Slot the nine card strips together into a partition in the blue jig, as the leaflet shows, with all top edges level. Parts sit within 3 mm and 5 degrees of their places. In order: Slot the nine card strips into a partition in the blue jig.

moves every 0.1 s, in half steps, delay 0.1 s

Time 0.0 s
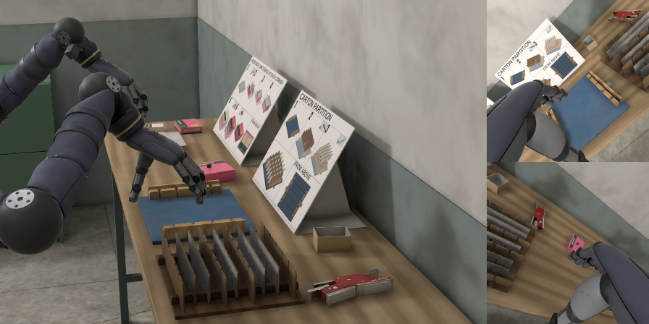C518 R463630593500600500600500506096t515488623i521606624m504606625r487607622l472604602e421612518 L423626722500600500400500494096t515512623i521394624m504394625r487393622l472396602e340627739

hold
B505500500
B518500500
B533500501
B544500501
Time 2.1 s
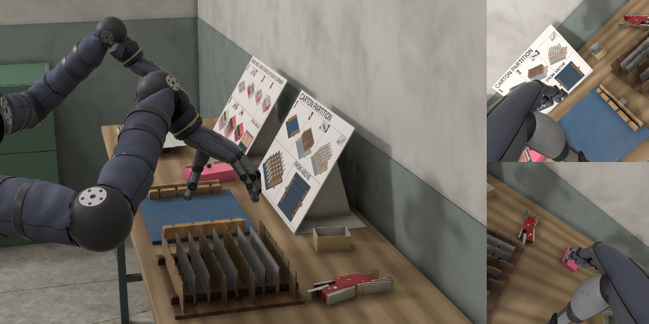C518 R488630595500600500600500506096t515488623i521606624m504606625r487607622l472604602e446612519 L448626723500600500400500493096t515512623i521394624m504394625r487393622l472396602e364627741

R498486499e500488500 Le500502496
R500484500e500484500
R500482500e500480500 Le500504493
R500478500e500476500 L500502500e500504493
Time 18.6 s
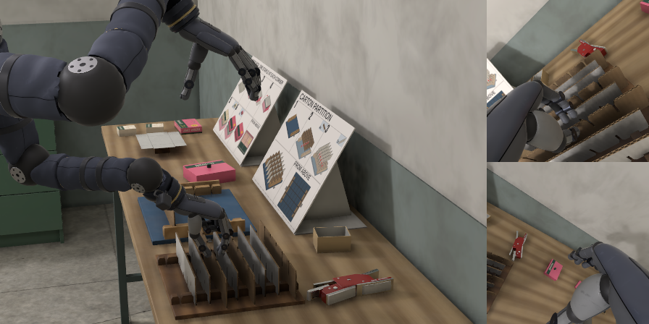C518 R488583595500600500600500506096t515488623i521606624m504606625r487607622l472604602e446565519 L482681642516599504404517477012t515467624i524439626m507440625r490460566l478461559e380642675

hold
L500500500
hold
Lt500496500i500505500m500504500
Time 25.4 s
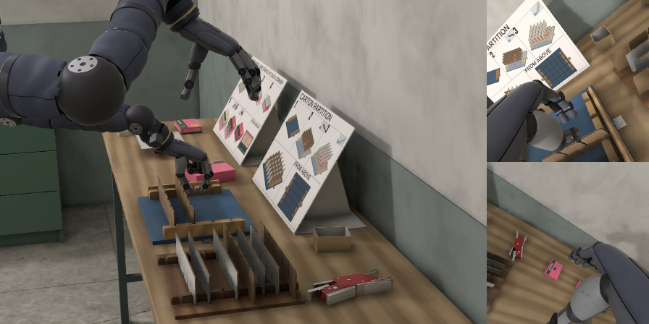C518 R488583595500600500600500506096t515488623i521606624m504606625r487607622l472604602e446565519 L470671712512599503404512475012t515467625i524439626m506440625r490459564l478460557e361620720

L539498400499500497500r500500502l500500502
L539500400m501500500r500500501
L539500400499502497500
L539500400e547528442
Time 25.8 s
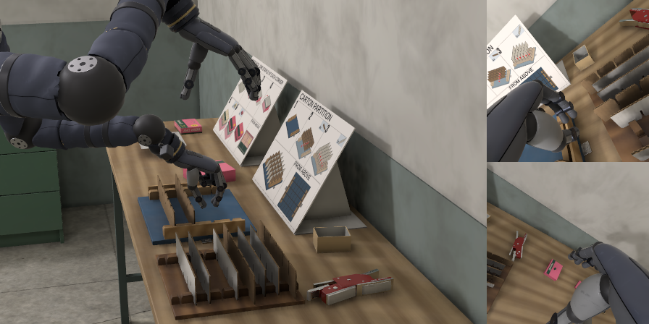C518 R488583595500600500600500506096t515488623i521606624m504606625r487607622l472604602e446564519 L480671687514599503404514476012t515467625i524439626m506440625r490460566l478460559e373632703

L539500400502500497500l501501500e549524438
L540500403502500497500
L538500402
L538504402499502497500
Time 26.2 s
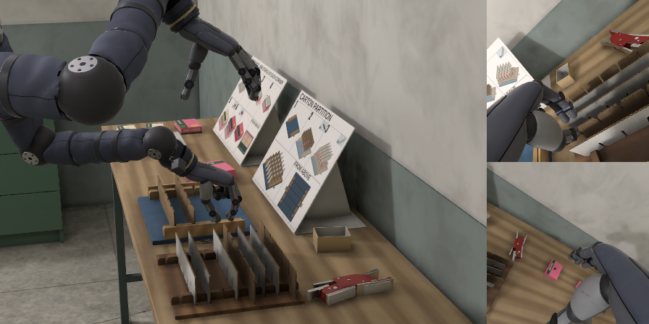C518 R488583595500600500600500506096t515488623i521606624m504606625r487607622l472604602e446564519 L488671667515599504404516476012t515467625i524439626m507440625r490460566l479461559e381636693

L537512408
L533520420
L521520443501500498500e527500465
L512514468e517496491
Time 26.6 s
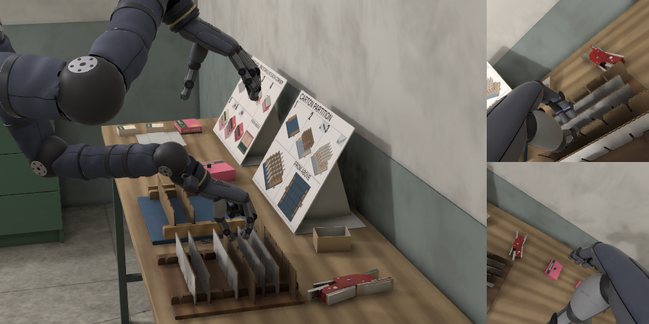C518 R488583594500600500600500506096t515488623i521606624m504606625r487607622l472604602e446564519 L495674648516599504404517477012t515467625i524439626m507440625r490460566l479461559e390638677

L504506489
hold
hold
hold
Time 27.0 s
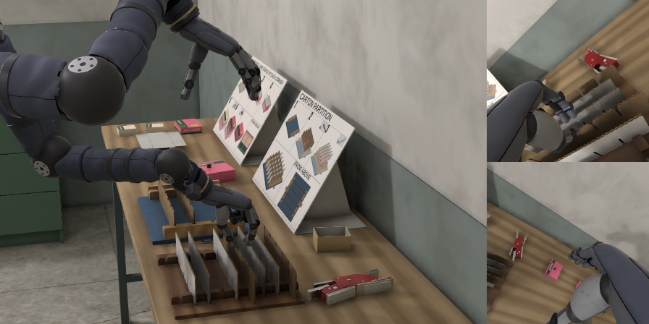C518 R488583595500600500600500507096t515488623i521606624m504606625r487607622l472604602e446565519 L496676645517598504404517477012t515467625i524439626m507440625r490460566l479461559e393638675

L500514500e502496513
L499528502e506492522
L500532504
L499528502
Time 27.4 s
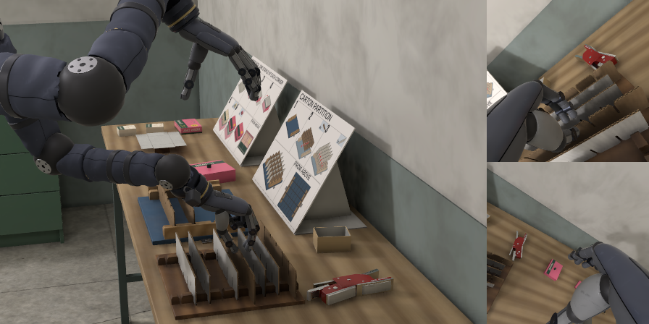C518 R488583594500600500600500506096t515488623i521606624m504606625r487607622l472604602e446565519 L496680646517598504404517477012t515467625i524439626m507440625r490460566l479461559e394637678

L498516499
hold
hold
hold
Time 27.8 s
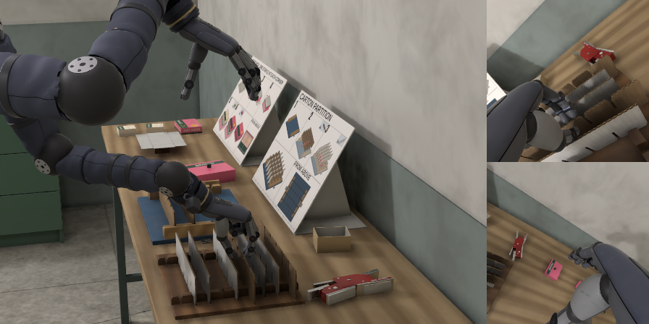C518 R488583594500600500600500506096t515488623i521606624m504606625r487607622l472604602e446565519 L496683646517598504404517477012t515467625i524439626m507440625r490460566l479461559e393637678

L500500500t500495500i500505500m500504500
Lt500494500i500506500m500505500
Lt500494500i500507500m500505500
Lt500494500i500507500m500505500
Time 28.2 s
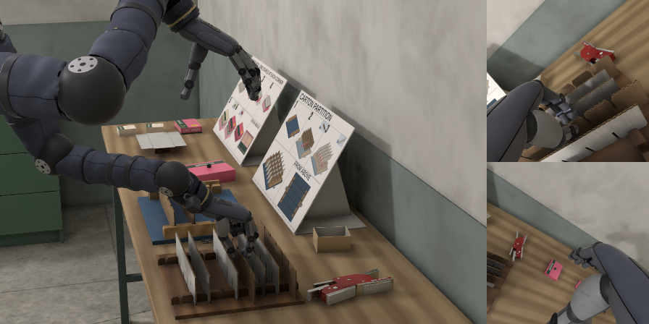C518 R488583595500600500600500506096t515488623i521606624m504606625r487607622l472604602e446565519 L496683646517598504404517477004t515462625i524444626m507444625r490460566l479461559e393637677

L500498500t500497500m500505500
L500486500t500494498i499504498m499502499
L500472500t501487495i498506497m499503497r500500497l500499498
L501446503t502480492i498507496m499506496l501500497
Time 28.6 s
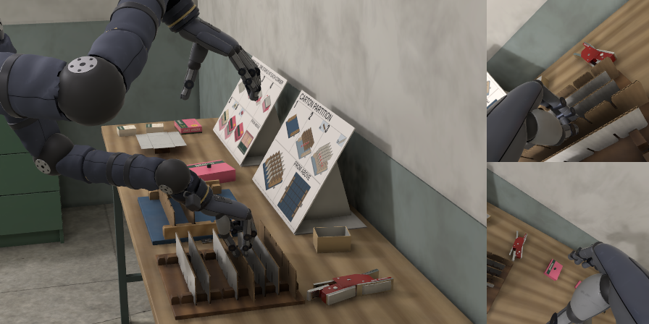C518 R488583595500600500600500506096t515488623i521606624m504606625r487607622l472604602e446565519 L496681646517598504404517477000t515461625i524447626m506446626r490460566l479461559e393637678

L499426506i498509496r500500497l501500497
L493426524m499508496r500500497l501500497
L487440546r500500497e496488546
L482464571r500500497l500500498
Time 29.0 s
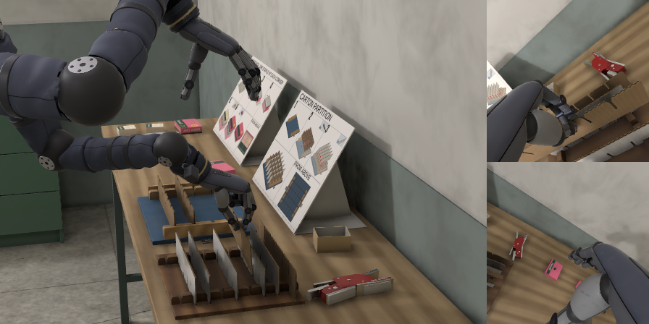C518 R488583594500600500600500506096t515488623i521606624m504606625r487607622l472604602e446565519 L495666649517598504404518477000t515459624i524447626m506445625r490460562l479461556e394636681

L477486591i497510496r500500497l500500498
L475498599
L472500600502500501500r500499497l500499498
L472500600503500502500
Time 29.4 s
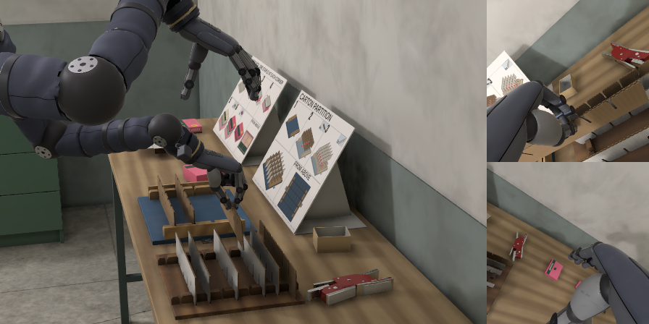C518 R488583595500600500600500507096t515488623i521606624m504606625r487607622l472604602e446565519 L490663669517598504404517477000t514459624i524447625m506446625r490460559l479461553e388633695

L473500598504500500500e458470568
L473500598e457466566
L472500600503500502500r499499499l500499499
L472500600503500502500
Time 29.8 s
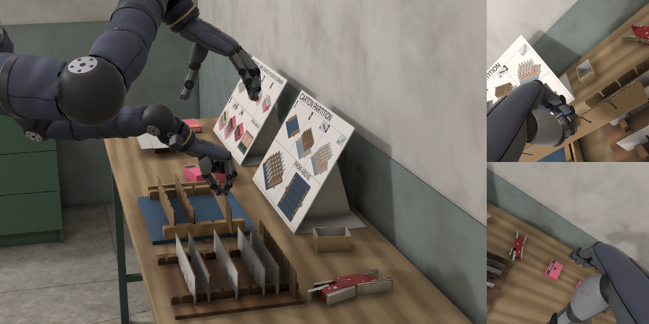C518 R488583595500600500600500506096t515488623i521606624m504606625r487607622l472604602e446565519 L484663691516598507404518478000t514459624i524447625m505446625r490459557l479460552e379627710

L472502600
L472502600503500499500r500498499
L473500598504500500500
L473504598
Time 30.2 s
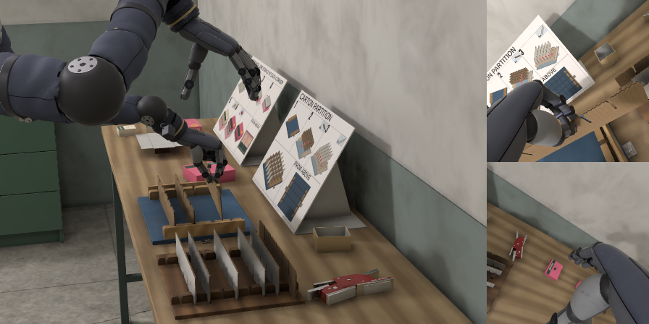C518 R488583595500600500600500507096t515488623i521606624m504606625r487607622l472604602e446565519 L478663714516598509404518478000t514459624i524447625m505446625r490458556l478459551e370618721

L474510596502500501500
L477520584
L483530566
L490528541
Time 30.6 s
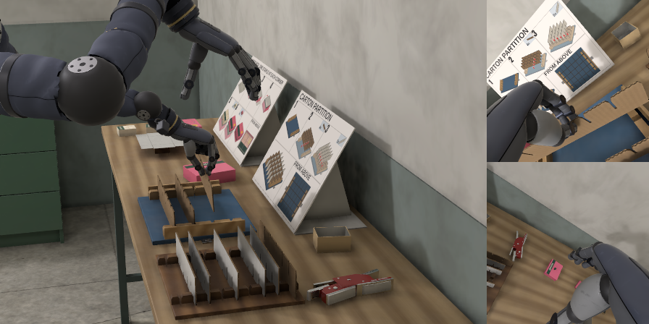C518 R488583595500600500600500506096t515488623i521606624m504606625r487607622l472604602e446565519 L473667735515598510404517479000t514459624i524447625m505446625r490457556l478459551e363608729

L495520516
L498510503
L498504499
hold
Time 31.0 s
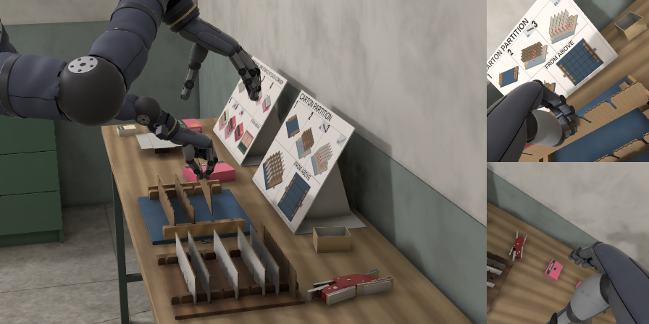C518 R488583595500600500600500506096t515488623i521606624m504606625r487607622l472604602e446565519 L472670738515598510404517479000t514459624i524447625m505446625r490457556l478459551e363608729

hold
L501500498504494505500
L501502498504490509500
L501506498502492508500
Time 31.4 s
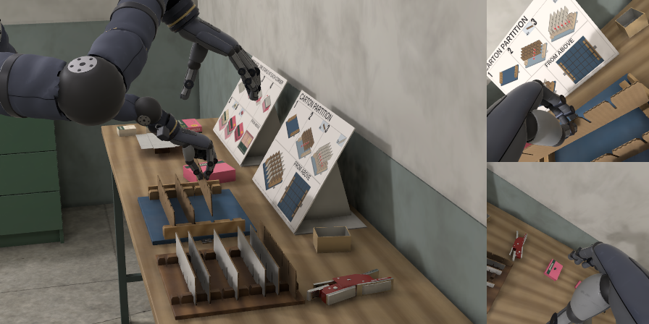C518 R488583595500600500600500506096t515488623i521606624m504606625r487607622l472604602e446565519 L472670737512599513404514475000t514459624i524447625m505446625r490457556l478459551e365610728

L501512498
L501518498
L500522500
L500522500
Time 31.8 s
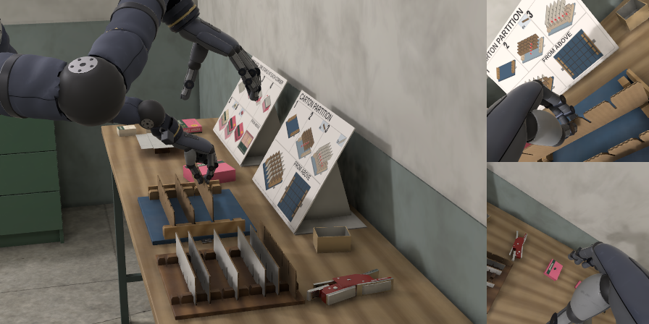C518 R488583595500600500600500507096t515488623i521606624m504606625r487607622l472604602e446565519 L472673737510599513404513474000t514459624i524447625m505446625r490457556l478459551e366612727

L500522500
L501518494
L502514489
L501516494496500500500
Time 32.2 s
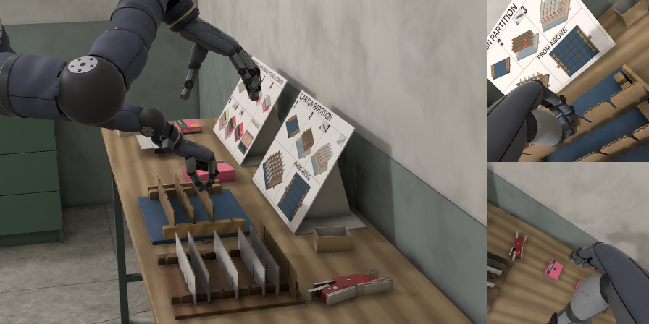C518 R488583595500600500600500506096t515488623i521606624m504606625r487607622l472604602e446565519 L473678736510599513404513474000t514459624i524447626m505446625r490457556l478459551e366614725

L499518502492500498500
L500520504490500497500
L499518506491500499500
L499510506496500500500
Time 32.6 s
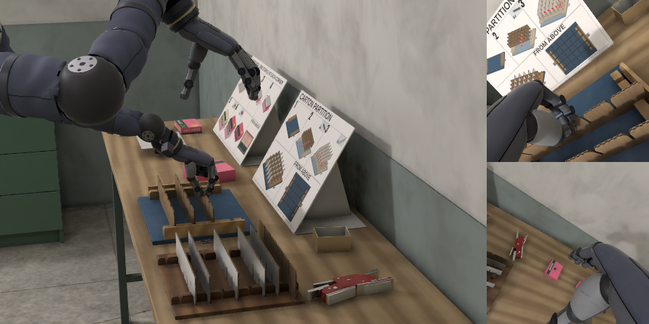C518 R488583595500600500600500507096t515488623i521606624m504606625r487607622l472604602e446565519 L472682737511599508405513473000t514459624i523447625m505446625r490457556l478459551e367615724

L499502502
hold
hold
hold
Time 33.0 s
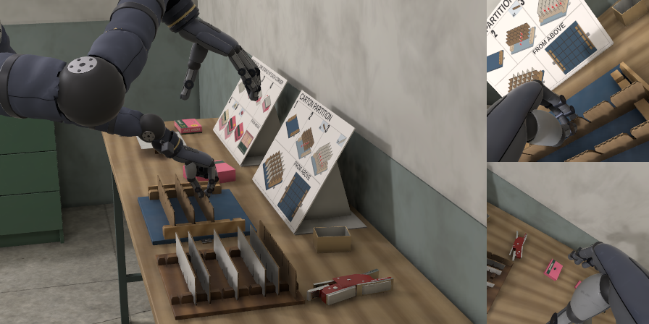C518 R488583594500600500600500506096t515488623i521606624m504606625r487607622l472604602e446565519 L473682737511599506405513473000t514459624i523447625m505446625r490457556l478459551e367614724

hold
Lt501491497i499505498m500504498
L500500500t501500500i500501500m500501500
Lt500502500i500498500m500498500
L500496500t500502500i500497500m500497500
L500488500t500503500i500496500m500496500
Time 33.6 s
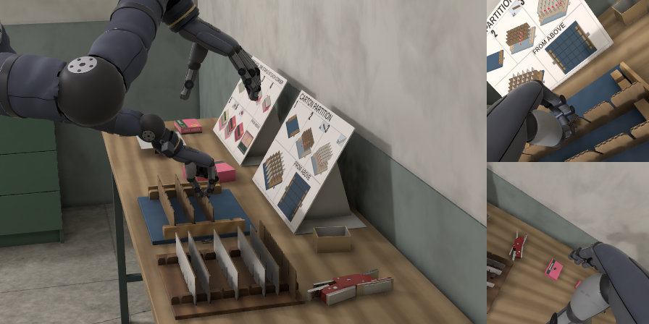C518 R488583595500600500600500506096t515488623i521606624m504606625r487607622l472604602e446565519 L472682737511599506405512473002t514461625i524445626m506444625r490457556l478459551e367614724

L500476500t500505500i500495500m500495500r500501502l500501502
L503460495m500498500r500503503l501503503e495478516
L507450488t501503500m501499500r500501505l500502505
L518460469r500501503
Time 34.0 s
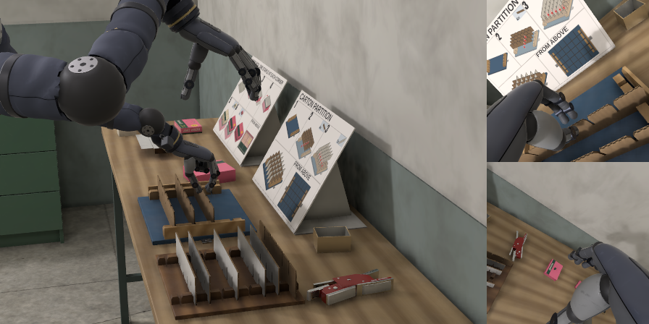C518 R488583595500600500600500506096t515488623i521606624m504606625r487607622l472604602e446565519 L473676737511599507405513473011t514466625i524440626m506440625r490459558l479461553e366611727

L529478445r500500502l500500502
L539490425499502497500r500500502l501500502
L545496415r500500502
L547500411r500500502l501500502
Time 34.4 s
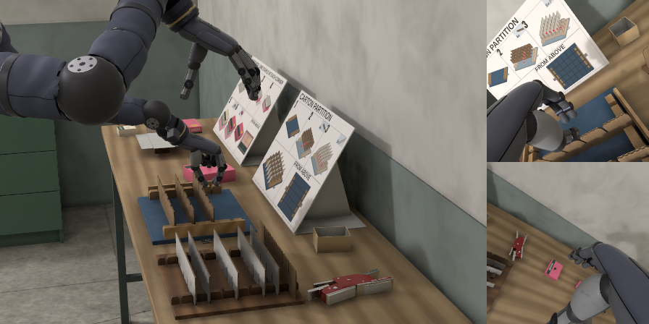C518 R488583595500600500600500506096t515488623i521606624m504606625r487607622l472604602e446565519 L478671726512599506405513473012t515466625i524440626m507440625r490459561l478461556e370615724

L547500411498502499500r500500502l500500502
L546500413499502497500r500500502
L544502412r500500502
L545502410
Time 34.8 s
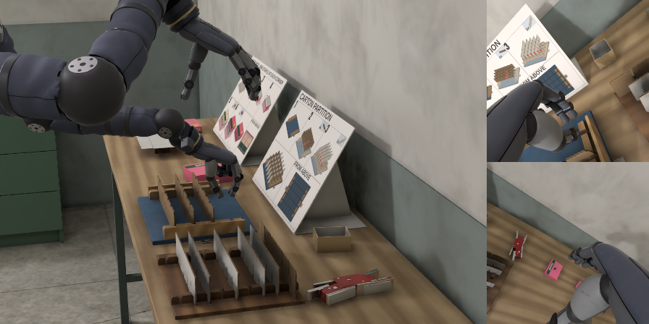C518 R488583595500600500600500506096t515488623i521606624m504606625r487607622l472604602e446565519 L489671706513599506404514474012t515466625i524440626m507440625r490459564l479461559e380623713

L546500413499502497500r500501501
L546500413
L544500412e552510447
L547500411501502498500
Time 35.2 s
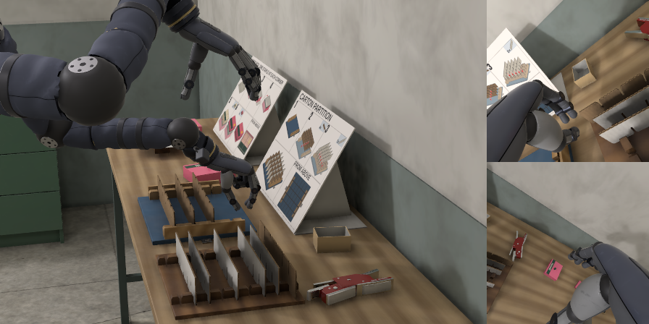C518 R488583595500600500600500506096t515488623i521606624m504606625r487607622l472604602e446565519 L499672687514599505404515475012t515466625i524440626m507440625r490460566l478461559e390629700

L546500413
L544502412499502497500
L546506413
L542514420
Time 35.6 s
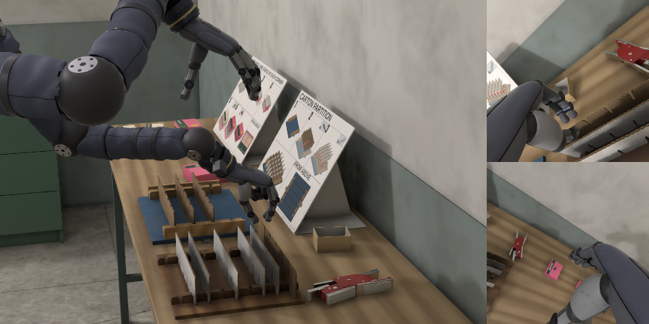C518 R488583595500600500600500506096t515488623i521606624m504606625r487607622l472604602e446565519 L509672667516599505404516476012t515466625i524440626m507440625r490460566l478461559e402630687

L536520430499502497500
L523518453
L511512476
L505506491
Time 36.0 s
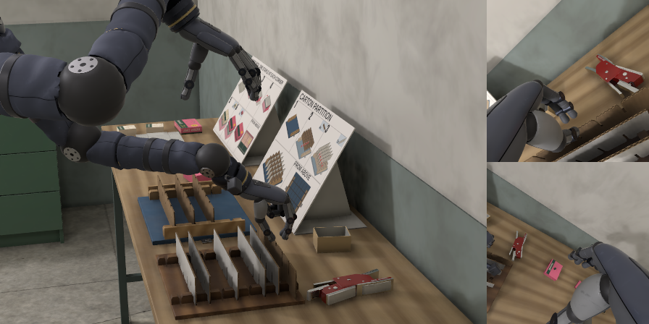C518 R488583594500600500600500506096t515488623i521606624m504606625r487607622l472604602e446565519 L517676652517599505404517477012t515466625i524440626m507440625r490460566l478461559e410628674

hold
hold
hold
L499512502
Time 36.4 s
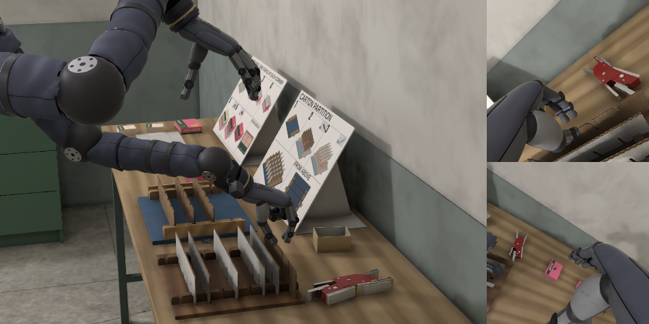C518 R488583595500600500600500507096t515488623i521606624m504606625r487607622l472604602e446565519 L517676651517598505404518477012t515466625i524440626m507440625r490460566l478461559e410628673

L498524503
L499528502
L500524500
L498514499
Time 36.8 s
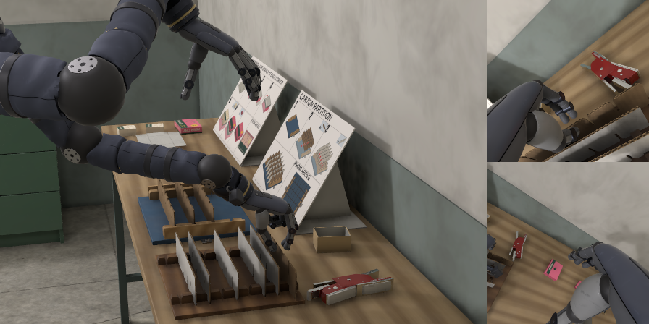C518 R488583595500600500600500506096t515488623i521606624m504606625r487607622l472604602e446565519 L517681651517598505404517477012t515466625i524440626m507440625r490460566l478461559e410629672

L498504499499500502500
hold
hold
Lt500497500i500503500m500502500
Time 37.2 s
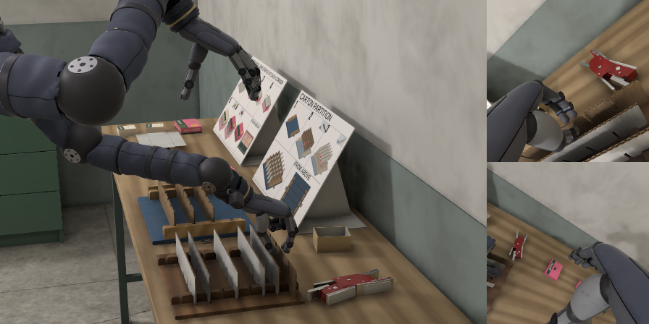C518 R488583594500600500600500506096t515488623i521606624m504606625r487607622l472604602e446565519 L517683651516599504404517477012t515466625i524440626m507440625r490460566l478461559e410629671

Lt500494500i500506500m500505500
hold
Lt500494500i500506500m500505500
Lt500495499i500505499m500505500
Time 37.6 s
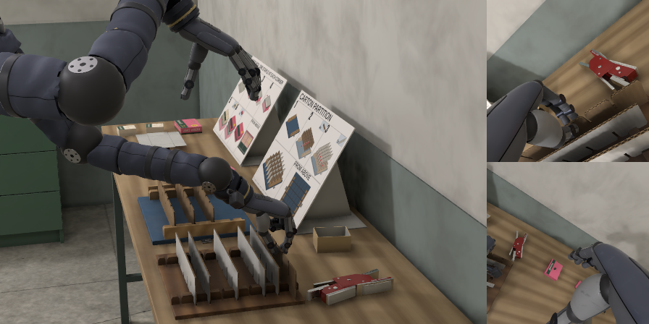C518 R488583594500600500600500506096t515488623i521606624m504606625r487607622l472604602e446565519 L517683651516599504404517477001t515461625i524445626m507445625r490460566l478461559e410629671

L500490500t500497499i500502499m500501500
L500476500t501490497i499504498m499503498r500500499l501499499
L499450502t502483494i498507497m499505496r500500497l501499498
L500426504t502481493i497509497m499507496l501500497e502494524
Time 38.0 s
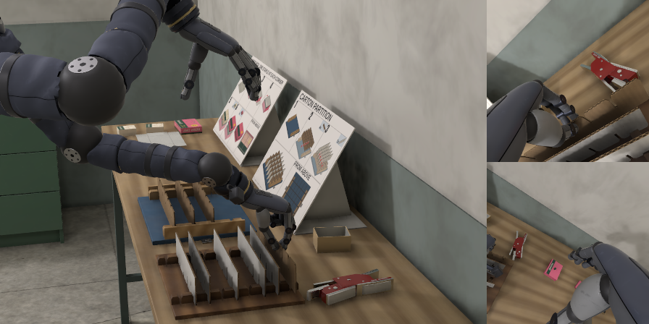C518 R488583595500600500600500506096t515488623i521606624m504606625r487607622l472604602e446565519 L517679651516599504404517477000t515460625i524446626m506446625r490460565l479461559e410628672

L495424520i497509496r500500497l500500497e501492535
L489436540i498510496m500508496r500500497e492494542
L482460568500500500500r500500497l500499498e479498552
L475484587r500500497l501499498e468500563
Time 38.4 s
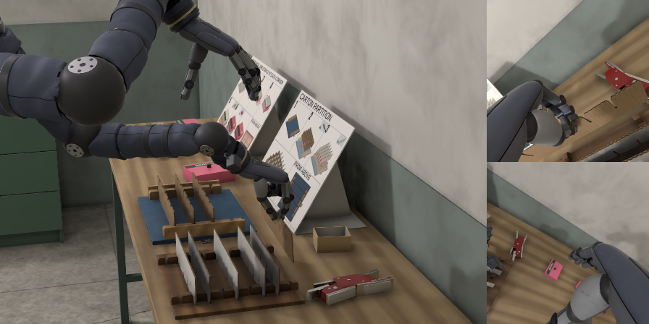C518 R488583594500600500600500507096t515488623i521606624m504606625r487607622l472604602e446565519 L515663657517599504404517477000t515459624i524447625m507446625r490460561l479461555e410627679

L467496597502500501500
L463498596r500499497l500499498
L459500594502500501500
L459500594503500502500
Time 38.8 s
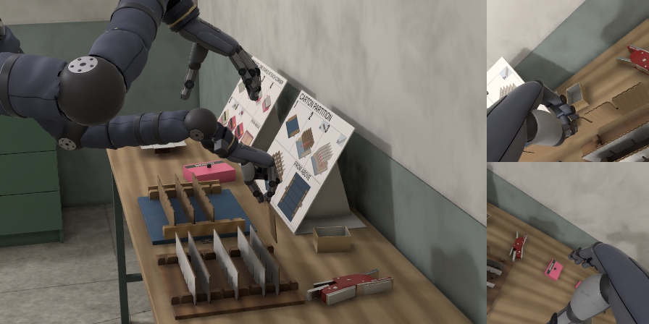C518 R488583595500600500600500507096t515488623i521606624m504606625r487607622l472604602e446565519 L508662678516599505404517477000t515459625i525447625m507446625r490460558l479459553e401627693

L458500596504500500500r499499499l500499498
L458500596504500500500
L459500594503500502500
L459500594m498508496r500498499e454470559
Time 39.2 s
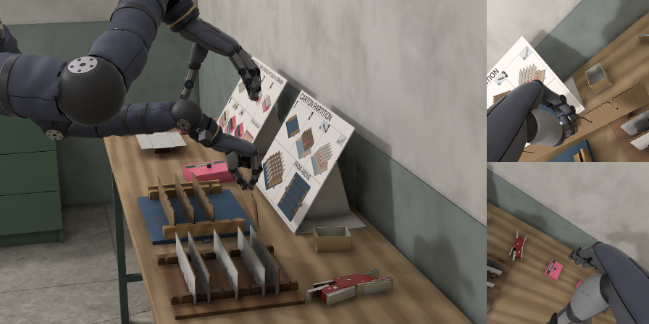C518 R488583595500600500600500507096t515488623i521606624m504606625r487607622l472604602e446565519 L499662700516598508404517478000t515459625i525447625m507446625r490459557l478458551e390625706

L458500596503500502500
L458500596
L459504594502500501500
L464508595502500501500
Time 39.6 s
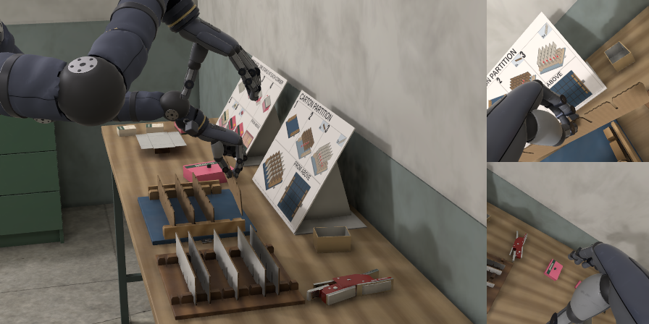C518 R488583595500600500600500507096t515488623i521606624m504606625r487607622l472604602e446565519 L490662721515598510404517478000t515459625i525447625m506446625r490457556l478458551e381618719

L472518585503500499500
L478530570
L487530546
L495520520
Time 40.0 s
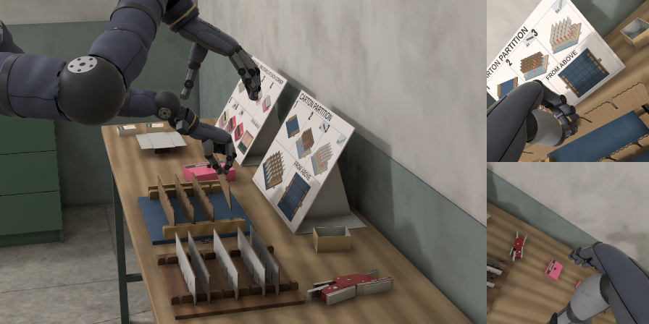C518 R488583595500600500600500506096t515488623i521606624m504606625r487607622l472604602e446565519 L484668740515598511404517479000t515459625i525447625m506446625r490457556l478458550e374612725

L500510504
L498504499
hold
hold
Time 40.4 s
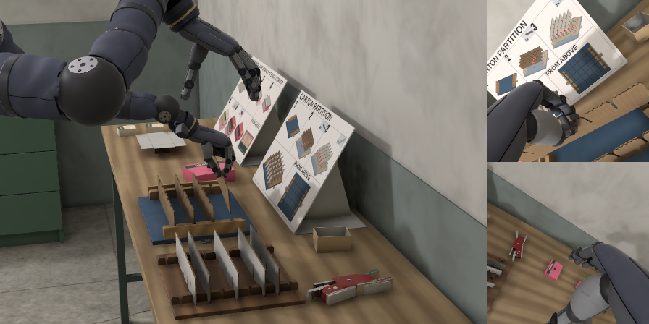C518 R488583594500600500600500506096t515488623i521606624m504606625r487607622l472604602e446565519 L484670740515598511404517479000t515459625i525447625m506446625r490457556l478458550e374612725

L503500499500494507500
L505502499502488513500
L505508499501490510500
L503512499500494507500
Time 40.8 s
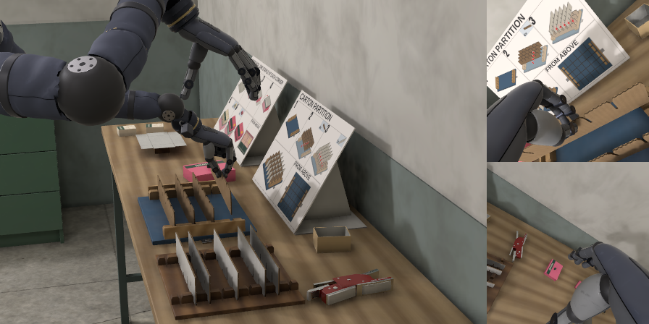C518 R488583595500600500600500506096t515488623i521606624m504606625r487607622l472604602e446565519 L484670740509599513404512474000t515459625i525447625m506446625r490457556l478458550e377613724

L500518500
L500522500
L498524499
L500520500
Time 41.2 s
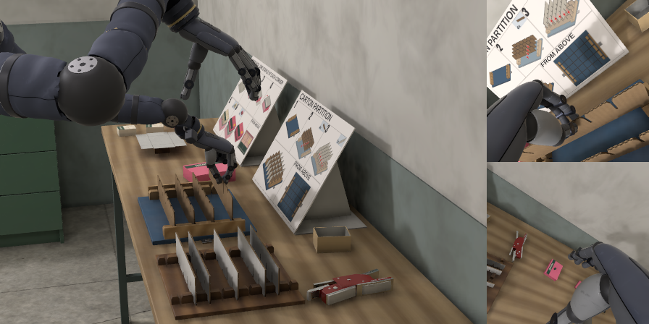C518 R488583595500600500600500507096t515488623i521606624m504606625r487607622l472604602e446565519 L484674740506599513405509472000t515459625i525447625m506446625r490457556l478458550e379615722

L500518496t503482493
L502514489498500499500
L501516494494500499500
L499518502492500498500
